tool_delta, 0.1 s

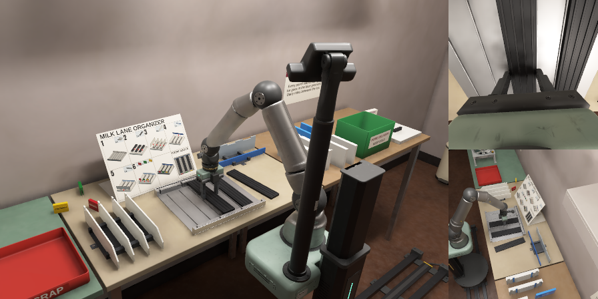R -22 879 1332, 1 100 -3, 80 0 59, 55. Base. Camera 917, 2 45 89, 100 -5 0

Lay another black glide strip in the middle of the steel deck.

R500500505500501500490 B500500500
